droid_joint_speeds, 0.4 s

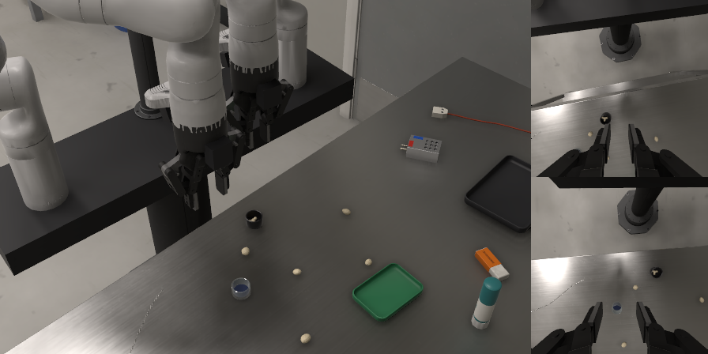R joints -21 40 -71 80 38 86 132, 511 -202 160, 0 -1 -100, 0 100 -1, 45. L joints 35 36 -19 64 11 82 134, 448 -58 158, 0 0 -100, 12 99 0, 24. Camera 1144 -566 855, -59 44 -68, 62 79 -2

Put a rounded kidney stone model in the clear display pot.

[0.29, 0.26, 0.21, 0.02, 0.17, -0.25, -0.18, 0.65, -0.11, -0.43, -0.08, 0.24, -0.09, 0.19, 0.02, 0.00]
